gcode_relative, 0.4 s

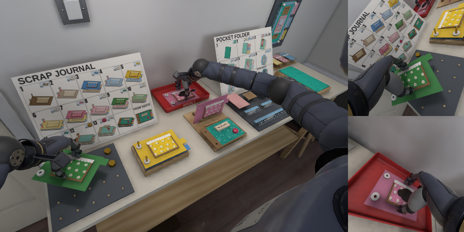R 739 -246 29, 1 0 -100, 100 -10 1, 72, tips 15 3 125, 24 90 126, 7 91 125, -10 40 66, -21 39 60. L 509 300 94, 0 0 -100, -83 56 0, 57, tips 14 -11 125, 24 -81 126, 7 -85 125, -10 -43 56, -22 -41 51. Base. Camera 106 206 598, 61 -39 -69, -50 -86 6

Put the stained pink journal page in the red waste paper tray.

T1 G91 G1 X-0.3 Y-0.8 Z42.5 A0.0 B0.0 C0.0 S71.9
T2 G91 G1 X0.0 Y0.0 Z0.0 A0.0 B0.0 C0.0 S42.1
